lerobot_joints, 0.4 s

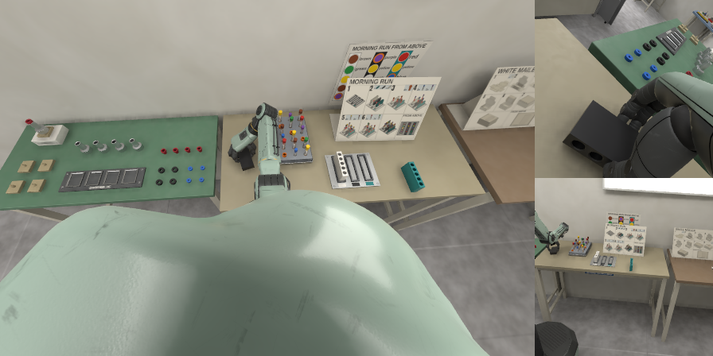R joints -28 32 60 36 -101 -101, 501 354 29, 0 0 -100, -69 72 0, 50, tips 20 22 148, 31 91 150, 8 91 150, -14 50 70. Torso joints 745. Base. Camera 86 27 853, 39 19 -90, 44 -90 0
{"j1.pos": -28.1, "j2.pos": 31.8, "j3.pos": 60.2, "j4.pos": 36.2, "j5.pos": -100.8, "j6.pos": -101.3, "grip.pos": 43, "thumb_x.pos": 19.7, "thumb_y.pos": 22.1, "thumb_z.pos": 148.2, "index_x.pos": 30.9, "index_y.pos": 90.9, "index_z.pos": 150.1, "middle_x.pos": 7.7, "middle_y.pos": 90.8, "middle_z.pos": 150.0, "ring_x.pos": -13.6, "ring_y.pos": 50.1, "ring_z.pos": 69.8, "t1.pos": 744.6, "forward.pos": 0.0, "left.pos": 0.0, "turn_left.pos": 0.0}

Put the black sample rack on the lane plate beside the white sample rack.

{"j1.pos": -27.7, "j2.pos": 30.0, "j3.pos": 69.2, "j4.pos": 37.4, "j5.pos": -104.3, "j6.pos": -94.1, "grip.pos": 30, "thumb_x.pos": 21.5, "thumb_y.pos": 48.3, "thumb_z.pos": 142.3, "index_x.pos": 29.6, "index_y.pos": 75.1, "index_z.pos": 147.1, "middle_x.pos": 7.2, "middle_y.pos": 75.2, "middle_z.pos": 145.8, "ring_x.pos": -13.6, "ring_y.pos": 51.3, "ring_z.pos": 67.3, "t1.pos": 744.6, "forward.pos": 0.0, "left.pos": 0.0, "turn_left.pos": 0.0}
